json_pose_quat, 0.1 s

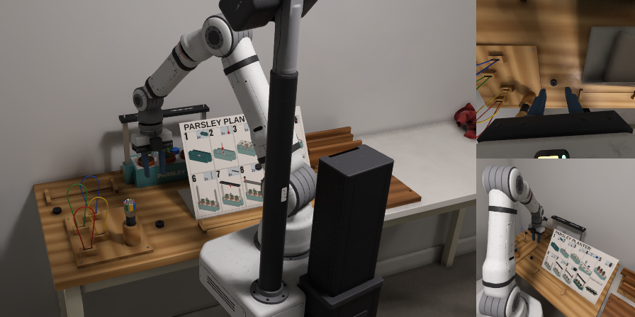R 492 161 159, -15 3 -99, -9 -100 -1, 37. Base. Camera -874 785 984, 74 -50 -46, -55 -84 3
{"arm": {"position": [0.492, 0.161, 0.159], "rotation": [0.010, -0.996, 0.043, 0.076], "gripper": 0.037}, "base": [0.000, 0.000, 0.000]}

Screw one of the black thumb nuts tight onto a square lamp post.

{"arm": {"position": [0.462, 0.176, 0.107], "rotation": [-0.006, -0.993, -0.078, 0.084]}, "base": [0.000, 0.000, -0.001]}
